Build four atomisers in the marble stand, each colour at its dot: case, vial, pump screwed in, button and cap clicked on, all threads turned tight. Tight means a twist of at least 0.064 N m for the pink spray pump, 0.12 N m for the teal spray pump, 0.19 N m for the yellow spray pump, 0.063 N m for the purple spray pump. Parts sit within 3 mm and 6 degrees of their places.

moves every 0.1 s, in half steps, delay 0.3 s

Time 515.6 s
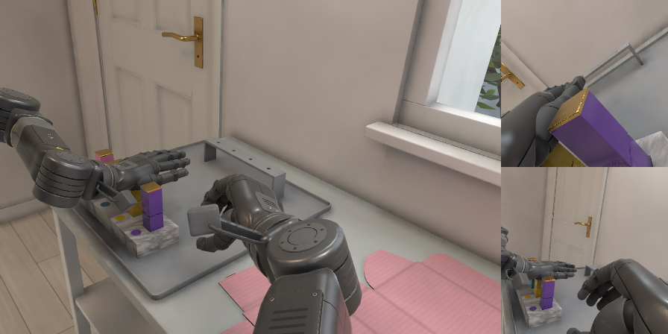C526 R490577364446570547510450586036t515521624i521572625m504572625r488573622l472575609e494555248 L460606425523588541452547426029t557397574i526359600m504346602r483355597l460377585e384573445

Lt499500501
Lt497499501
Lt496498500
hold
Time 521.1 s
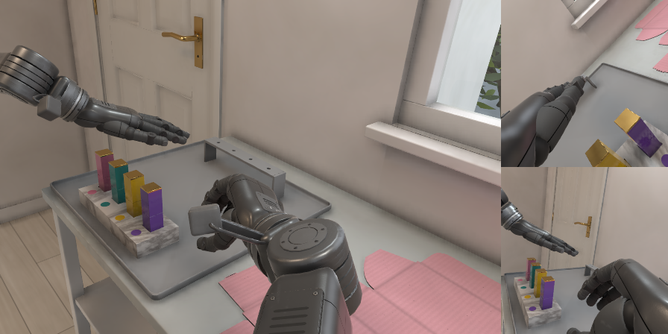C526 R490577364446570547510450586036t515521624i521572625m504572625r488573622l472575609e494555248 L451583418520598508410521461029t555396574i526358599m504346602r483355597l460377585e360554457

L447464510498538517500
L447470510498534517500
L451480509500530515500
L462492506499522511500
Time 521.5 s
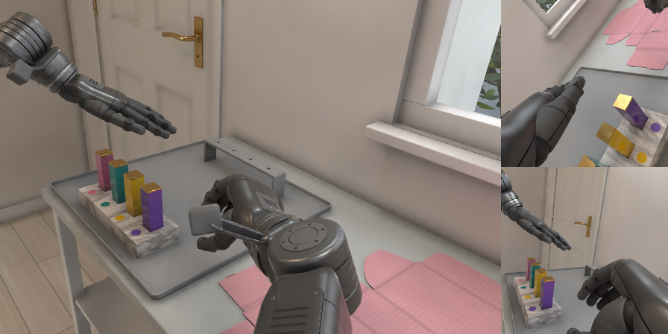C526 R490577364446570547510450586036t515521624i521572625m504572625r488573622l472575609e494555248 L442576419510599501402510484029t555396574i527359600m504346602r483355597l460377585e348548458

hold
L492500500
hold
hold
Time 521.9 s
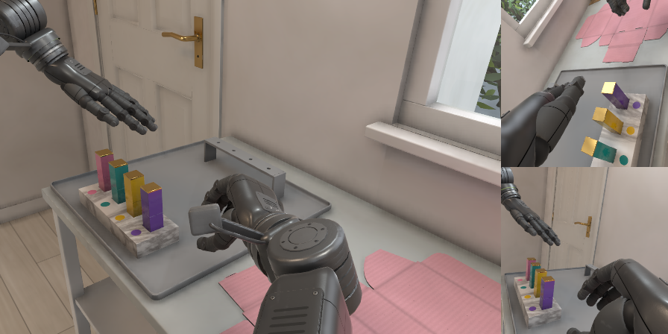C526 R490577364446570547510450586036t515521624i521572625m504572625r488573622l472575609e494555248 L432572421501600500400501504029t555396574i527359600m504346602r483355597l460377585e340545457

hold
hold
hold
hold
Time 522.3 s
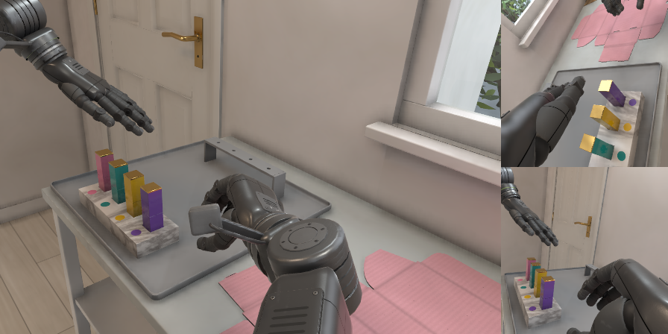C526 R490577364446570546510450586036t515521624i521572625m504572625r488573622l472575609e494555248 L432572421500600499400500506029t555396574i527359600m504346602r483355597l460377585e340545457

hold
hold
hold
hold
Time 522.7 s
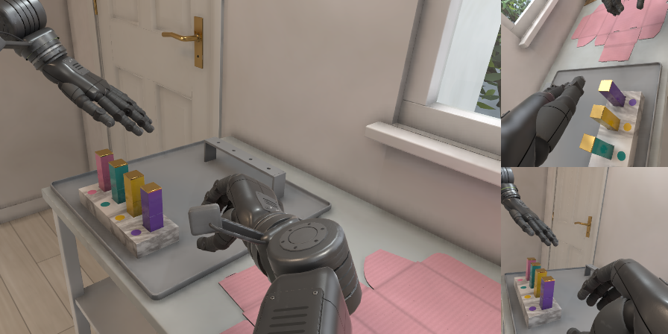C526 R490577365446570546510450586036t515521624i521572625m504572625r488573622l472575609e494555248 L432572421500600499400500505029t555396574i527359600m504346602r483355597l460377585e340545457

done
